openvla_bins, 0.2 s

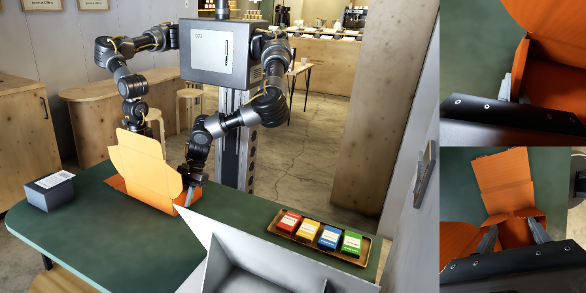R -306 52 1211, -2 91 42, 54 -34 77, 64. L -122 198 1116, -25 97 8, -83 -25 50, 10. Base. Camera 672, 2 -91 -42

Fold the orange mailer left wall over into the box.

128 128 128 128 128 128 148 128 125 127 131 129 127 21 128 128 128
